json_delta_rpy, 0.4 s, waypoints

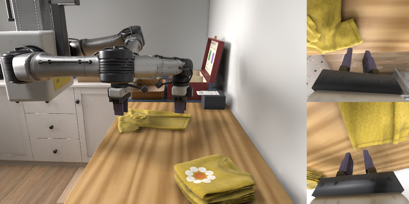R 609 -129 95, 0 0 -100, 32 95 0, 30. L 364 -141 95, 0 0 -100, -31 -95 0, 30. Base. Camera 496 -1065 427, 0 95 -31, 100 -1 -1

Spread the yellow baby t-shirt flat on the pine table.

{"right": {"position": {"x": -4.1, "y": -12.1, "z": -0.4}, "rotation": {"roll": 0.0, "pitch": 0.2, "yaw": 0.0}}, "left": {"position": {"x": -4.5, "y": -13.7, "z": 0.0}, "rotation": {"roll": -0.1, "pitch": 0.0, "yaw": 0.0}}, "base": {"forward": 0.0, "left": -0.1, "turn_left": 0.0}}
